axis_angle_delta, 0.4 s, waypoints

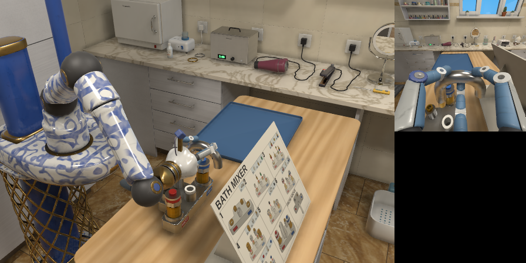R 548 74 242, 1 100 -8, 86 -5 -50, 36, tips 0 -28 146, 24 20 146, -16 10 150. Base. Camera 982 -668 810, -44 73 -52, 86 51 -2

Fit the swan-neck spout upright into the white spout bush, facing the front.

position: 0.9 -1.5 -2.3; rotation: 0.32 -0.04 0.95 2.2; gripper: 2.1; thumb: 0.0 0.6 -0.1; index: -0.8 -0.1 -0.2; middle: 1.7 -1.1 -0.9
base: 0.0 0.0 0.0
